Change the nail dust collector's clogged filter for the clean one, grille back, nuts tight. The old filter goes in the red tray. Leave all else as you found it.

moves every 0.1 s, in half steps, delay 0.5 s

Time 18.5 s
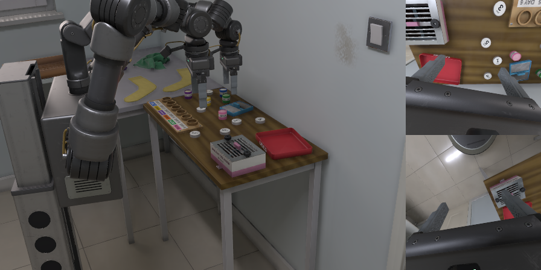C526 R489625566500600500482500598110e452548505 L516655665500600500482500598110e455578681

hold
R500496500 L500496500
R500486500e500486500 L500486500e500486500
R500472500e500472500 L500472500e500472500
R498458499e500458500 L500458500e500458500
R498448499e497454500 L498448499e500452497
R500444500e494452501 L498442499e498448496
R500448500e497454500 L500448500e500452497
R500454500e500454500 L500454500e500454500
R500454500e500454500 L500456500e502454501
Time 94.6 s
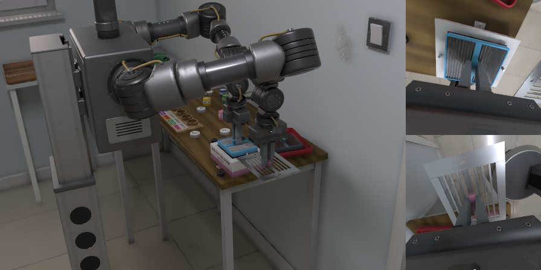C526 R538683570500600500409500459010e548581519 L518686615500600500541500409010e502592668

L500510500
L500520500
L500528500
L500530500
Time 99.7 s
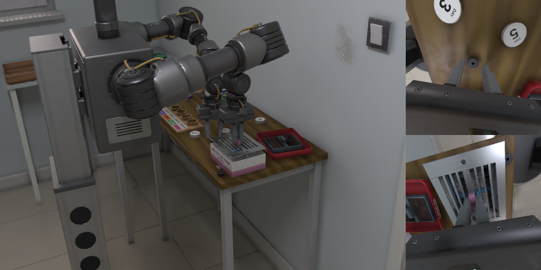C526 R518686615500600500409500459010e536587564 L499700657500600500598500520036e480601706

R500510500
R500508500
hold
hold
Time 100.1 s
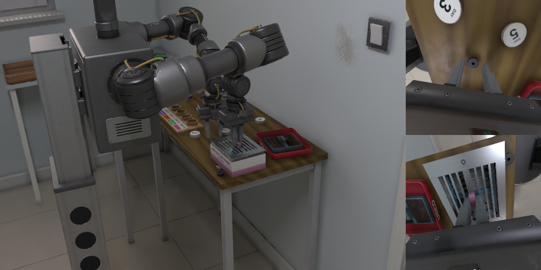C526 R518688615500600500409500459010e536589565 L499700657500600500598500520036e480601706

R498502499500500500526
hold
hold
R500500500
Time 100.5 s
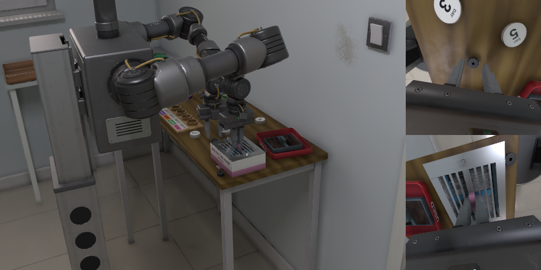C526 R518690615500600500409500459010e537590565 L499700657500600500598500520036e480601706

hold
hold
R500498500
R500492500
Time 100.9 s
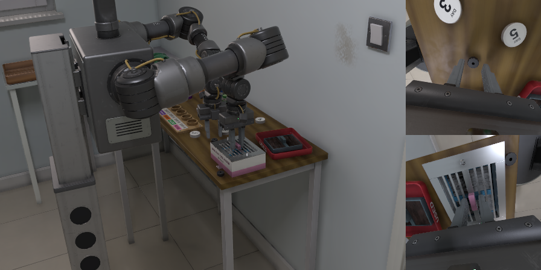C526 R518690615500600500409500459029e537591565 L499700657500600500598500520036e480601706

R500486500
R500476500
R498472499500498500500
R491480488500490500500
R483492475500474500500
R476498465500446500500e501478488
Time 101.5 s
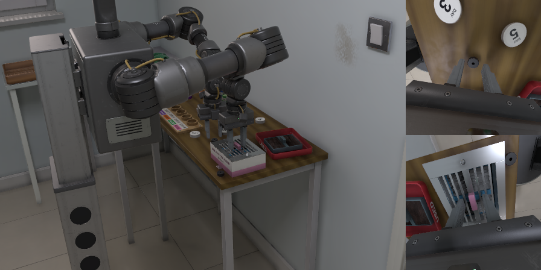C526 R518690615500600500409500459036e537590565 L499700657500600500598500520036e480601706

R473500460500418500500
R466500455500404500500
R461500451500398500500
R463502450500398500500
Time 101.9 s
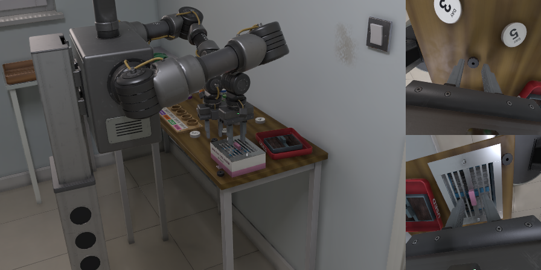C526 R518685614500600500410500457036e537587564 L499700657500600500598500520036e480601706

R464504451500398500500e499484494
R468508456500398500500
R473514463500402500500
R480522473499426502500
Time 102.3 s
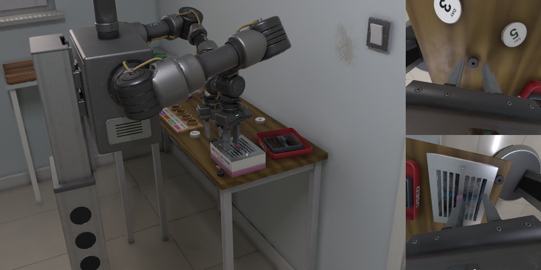C526 R512685607500600500440500420036e537583561 L499700657500600500598500520036e480601706

R489530482499452502500
R494536491500478500500
R497542498
R497546500
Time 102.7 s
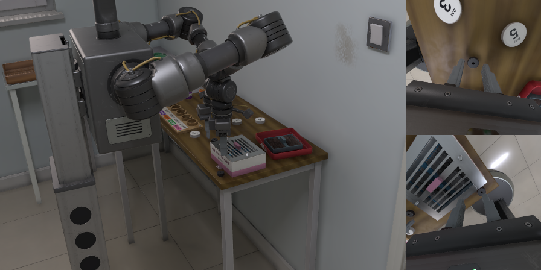C526 R506686597500600500505500400036e537580560 L499699657500600500598500520036e480601706

R499544502e498536513
R500528500
hold
hold
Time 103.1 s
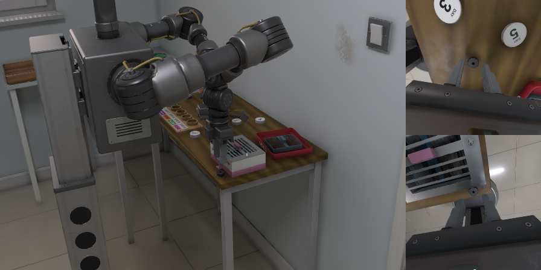C526 R503691594500600500541500409036e538584560 L499700657500600500598500520036e480601706

hold
R501510498 L500510500
R501522498 L501520498
R500526500 L501526498
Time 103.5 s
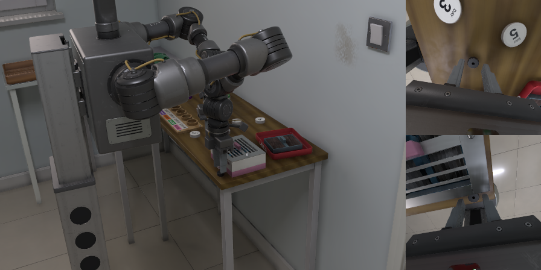C526 R502699594500600500541500409036e538591562 L499700657500600500598500520036e480601706

R500520500 L500522500
R499514502 L499516502
R500510500 L499510502
R500506500 L500504500
hold
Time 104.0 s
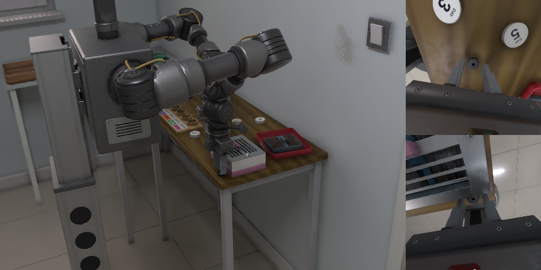C526 R503701593500600500541500409036e538593562 L499701656500600500598500520036e480603706

hold
L500500500
hold
R500500500500500500484 L500500500500500500485
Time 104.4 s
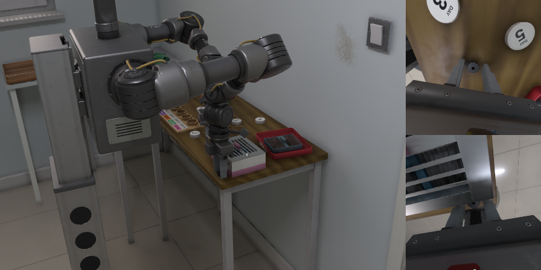C526 R503705594500600500541500409036e538596563 L499705656500600500598500520036e480606706

hold
hold
hold
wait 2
R498494499 L500496500
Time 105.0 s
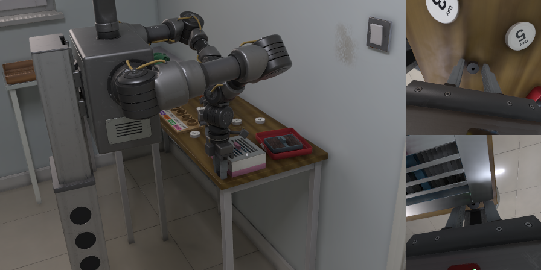C526 R503705594500600500541500409036e538596563 L499705656500600500598500520036e480606706

R498488499 L500488500
R500472500 L500474500500496500500
R502452501 L500458500500486500500e502464501
R500436500 L500442497500466500500
R498432499 L502430494500440500500
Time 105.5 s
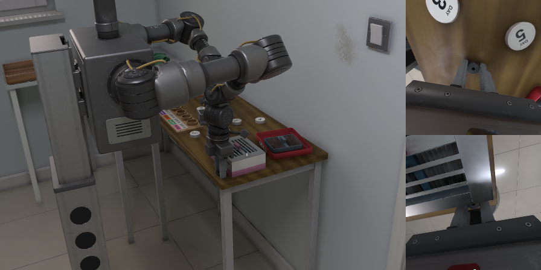C526 R503705594500600500541500409023e538596563 L499705656500600500598500520024e480606706

R504438501500496500500 L506430482500422500500
R515448504500486500500 L514438468502414501500
R534460508499468502500 L523456449502412501500e536464455
R554474511499444502500e501466476 L530474433500412500500e546468437
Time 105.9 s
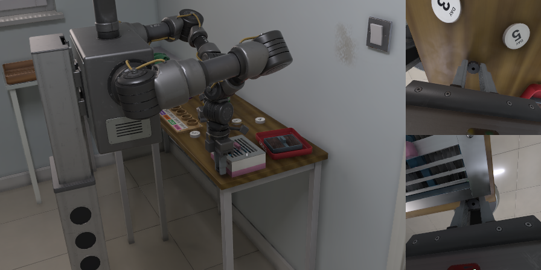C526 R503700594500600500541500409023e538592562 L499701657500600500597500524024e480602706

R571486515500426500500 L534488423500412500500e552472427
R577494517500420500500 L536496422500414500500e550488425
R574500518500430500500 L531502428499426502500e543502432
R565506516500450500500 L528506439500448500500
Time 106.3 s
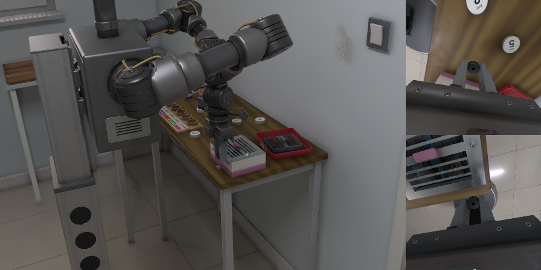C526 R504688594500600500545500410023e538581559 L500688654500600500576500565024e481594705

R547508510501472498500 L519508457500470500500
R522510504501488498500 L508510479
R504508501 L502508494
L500504500498500499500
